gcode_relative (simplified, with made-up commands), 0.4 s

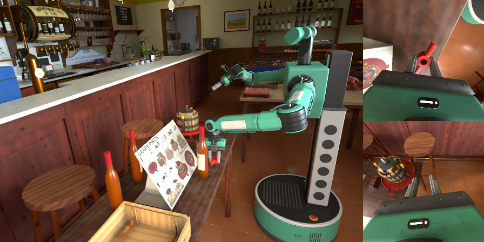R 628 -99 283, 79 21 -58, 25 -97 0, 33. L 488 523 33, 0 0 -100, -99 -11 0, 33. Base. Camera 247 1578 665, 34 -87 -35, -94 -35 -6

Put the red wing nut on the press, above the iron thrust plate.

T2 G91 G1 X41.1 Y-54.5 Z54.0 A0.0 B0.0 C3.5 S0.0
